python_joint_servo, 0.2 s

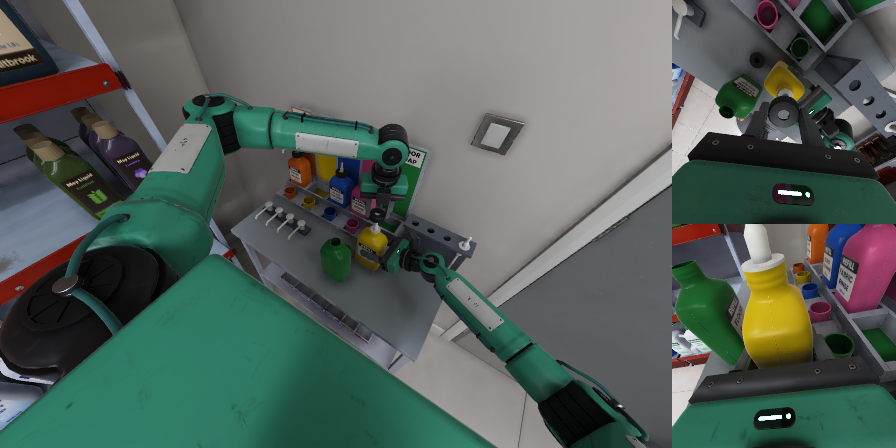R joints 43 11 -73 74 -67 28 -75, 558 194 88, 6 95 -30, 100 -6 0, 62. L joints 88 43 -94 107 87 -85 91, 558 189 254, 0 0 -100, 46 -89 -1, 44. Torso joints 708. Base. Camera 121 43 734, 54 35 -76, 55 -84 0
right.servo_j([0.749, 0.198, -1.282, 1.291, -1.178, 0.493, -1.304])
right.gripper.move(0.062)
left.servo_j([1.541, 0.756, -1.646, 1.871, 1.518, -1.490, 1.590])
left.gripper.move(0.044)
torso.move(0.708)
base.move(0.000, 0.000, 0.000)

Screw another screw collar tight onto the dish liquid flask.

right.gripper.move(0.057)
left.servo_j([1.535, 0.759, -1.647, 1.874, 1.511, -1.483, 1.596])
left.gripper.move(0.040)
